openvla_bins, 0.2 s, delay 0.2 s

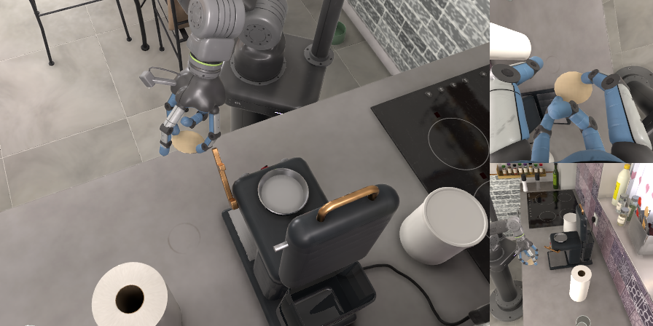R -113 -53 856, -26 75 61, 56 -39 73, 30, tips 0 -66 146, 32 0 149, 0 -21 94, -33 0 149. Camera 911, 3 -47 -88

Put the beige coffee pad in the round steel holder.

157 127 98 124 115 112 50 128 128 128 128 128 128 128 128 128 128 128 128
